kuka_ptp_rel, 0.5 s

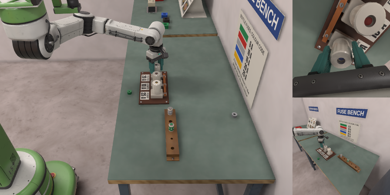R joints -80 77 100 97 104 82 33, 768 338 64, 0 0 -100, -78 -62 0, 48. Torso joints 483. Base. Camera 722 -827 871, -1 76 -65, 100 -2 -4

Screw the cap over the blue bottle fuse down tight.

PTP_REL {A1 -0.31, A2 -4.60, A3 -4.91, A4 -0.28, A5 3.67, A6 5.07, A7 -58.30}
SET_torso({t1 -2.3})
